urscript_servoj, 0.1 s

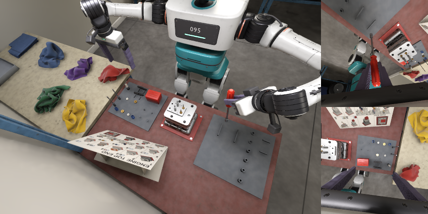R joints 114 59 -81 108 -68 113 -125, 383 -285 359, 0 0 -100, 0 -100 0, 128. L joints 93 66 -76 102 130 -104 -82, 348 247 295, -35 -44 -83, 79 -62 -1, 23. Torso joints 381. Base. Camera 724 209 866, -35 -34 -88, -47 87 -15
servoj([1.9885, 1.0307, -1.4130, 1.8845, -1.1809, 1.9790, -2.1883]) # right
rq_move(0) # right
servoj([1.6169, 1.1459, -1.3348, 1.7724, 2.2640, -1.8159, -1.4341]) # left
rq_move(209) # left
set_torso([0.381])
set_base([0.000, 0.000, 0.0000])

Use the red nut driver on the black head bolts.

servoj([1.9905, 1.0288, -1.4124, 1.8823, -1.1791, 1.9820, -2.1874]) # right
servoj([1.6477, 1.2200, -1.3718, 1.8852, 1.9999, -1.9032, -1.6538]) # left
rq_move(225) # left
set_torso([0.380])
set_base([0.000, 0.000, 0.0002])
